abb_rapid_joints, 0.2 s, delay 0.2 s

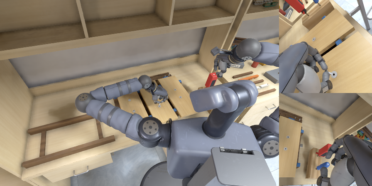R joints 146 35 -87 116 -70 95 -98, 360 -81 1135, 0 0 -100, 100 0 0, 10, tips 18 29 106, 18 65 108, 6 43 74, -10 40 66, -22 39 59. L joints 99 72 -93 135 97 -55 -3, 376 164 868, 1 0 -100, -41 91 0, 0, tips 17 -35 107, 19 -54 108, 6 -43 69, -10 -41 61, -21 -40 55. Torso joints 533. Base. Camera -271 243 1624, 69 5 -72, 8 -100 1
T_ROB_R: MoveAbsJ [145.5,35.4,-87.1,116.3,-70.5,95.1,-97.7], vmax, fine, tool0;
T_ROB_R: g_MoveTo 10.2;
T_ROB_R: Set_thumb [17.5,29.1,106.3];
T_ROB_R: Set_index [17.7,65.3,107.8];
T_ROB_R: Set_middle [6.2,43.3,74.2];
T_ROB_R: Set_ring [-9.8,39.9,66.1];
T_ROB_R: Set_little [-21.7,39.1,59.4];
T_ROB_L: MoveAbsJ [98.7,72.2,-92.8,135.4,97.5,-54.9,-3.4], vmax, fine, tool0;
T_ROB_L: g_MoveTo 0.0;
T_ROB_L: Set_thumb [17.2,-34.6,106.6];
T_ROB_L: Set_index [18.8,-53.7,108.3];
T_ROB_L: Set_middle [6.4,-43.4,68.6];
T_ROB_L: Set_ring [-9.6,-40.9,61.0];
T_ROB_L: Set_little [-21.2,-40.2,55.4];
Set_torso [532.8];
Set_base [0.0,0.0,0.0];

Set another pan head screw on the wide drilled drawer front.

T_ROB_R: g_MoveTo 10.0;
T_ROB_R: Set_thumb [17.5,29.2,106.3];
T_ROB_R: Set_middle [6.1,43.3,74.3];
T_ROB_R: Set_ring [-9.9,39.8,66.0];
T_ROB_R: Set_little [-21.2,39.0,59.0];
T_ROB_L: MoveAbsJ [97.4,72.2,-93.5,135.4,96.1,-53.9,-3.6], vmax, fine, tool0;
T_ROB_L: g_MoveTo 0.3;
T_ROB_L: Set_thumb [17.4,-37.6,105.4];
T_ROB_L: Set_index [19.0,-51.1,106.9];
T_ROB_L: Set_middle [6.3,-43.4,68.5];
T_ROB_L: Set_ring [-9.6,-41.0,60.8];
T_ROB_L: Set_little [-20.9,-40.2,55.4];
